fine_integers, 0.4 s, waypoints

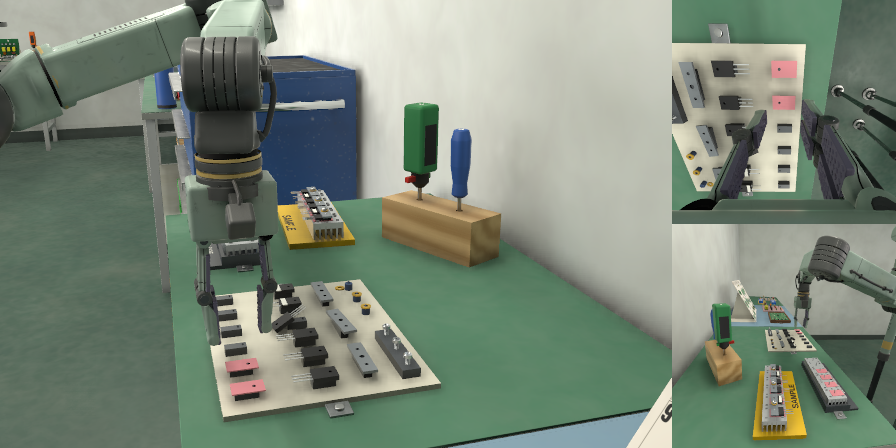R 536 -294 829, 0 1 -100, -100 -4 0, 41. Base. Camera 499 -941 1130, 20 93 -30, 98 -22 -1
53592,-29379,82861,-22604,21760,94,4079,0,0,0

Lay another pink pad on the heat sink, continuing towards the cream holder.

53685,-29951,78918,-22636,21783,-11,4079,6,-1,0
